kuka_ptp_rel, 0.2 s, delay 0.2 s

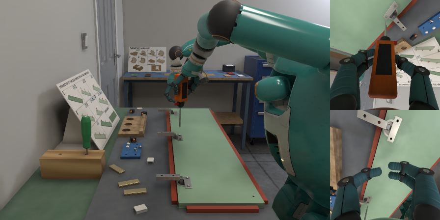R joints 80 96 -84 96 -77 72 -7, 414 -491 117, -3 1 -100, -93 -38 2, 12, tips 0 -15 129, 12 14 130, -12 14 131. L joints 119 16 -85 90 -99 55 144, 412 -242 227, 32 -44 -84, 80 60 -1, 35, tips 0 26 145, 12 -27 147, -12 -27 146. Torso joints 473. Base. Camera 498 859 461, -2 -96 -27, -100 2 1

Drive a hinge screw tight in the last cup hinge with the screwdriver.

R: GRIP(12.6)
L: PTP_REL {A1 0.17, A2 0.09, A3 0.19, A4 0.00, A5 0.23, A6 0.18, A7 -0.10}
L: GRIP(20.5)
